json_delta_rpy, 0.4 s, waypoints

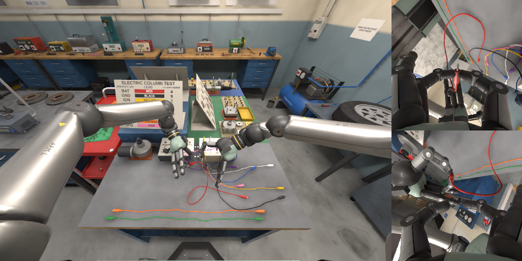R 438 -32 218, -18 82 -55, -70 -49 -51, 22, tips 0 -21 129, 23 103 129, 0 19 130, -23 103 129. L 452 25 157, -68 -48 -55, 73 -47 -50, 4, tips 0 12 128, 23 -78 145, 0 -10 130, -23 -89 140. Base. Head 0 44. Camera 139 -1 688, 72 0 -70, 0 -100 0

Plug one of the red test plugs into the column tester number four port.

{"right": {"position": {"x": 13.9, "y": 11.1, "z": -30.5}, "rotation": {"roll": -0.1, "pitch": -0.1, "yaw": -0.2}, "thumb": {"thumb_x": 0.0, "thumb_y": -0.5, "thumb_z": 0.0}, "index": {"index_x": 0.0, "index_y": -0.1, "index_z": -0.1}, "middle": {"middle_x": 0.0, "middle_y": 0.3, "middle_z": 0.1}, "ring": {"ring_x": 0.0, "ring_y": -0.4, "ring_z": 0.4}}, "left": {"position": {"x": 4.7, "y": -31.6, "z": 5.6}, "rotation": {"roll": -2.7, "pitch": 2.1, "yaw": -0.7}, "grip": 0.00, "thumb": {"thumb_x": 0.0, "thumb_y": -16.5, "thumb_z": -11.4}, "index": {"index_x": 0.0, "index_y": -0.3, "index_z": 0.0}, "middle": {"middle_x": 0.0, "middle_y": 25.9, "middle_z": -20.2}, "ring": {"ring_x": 0.0, "ring_y": 0.3, "ring_z": -0.2}}, "base": {"forward": -0.1, "left": 0.1, "turn_left": 0.0}, "head": {"pan": -0.1, "tilt": 0.0}}
